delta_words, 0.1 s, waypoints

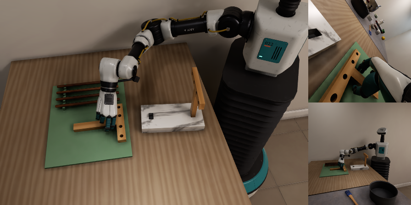R -179 897 640, -26 97 -4, 16 0 -99, 45, tips 15 17 124, 23 77 125, 6 77 125, -10 40 66, -21 40 59. Base. Camera 924, 0 77 64, 100 -1 0

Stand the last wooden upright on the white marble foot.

R up 1 tipaway 0 close 23t501517500i498494501m498493501r500500500l500500500 B500500500
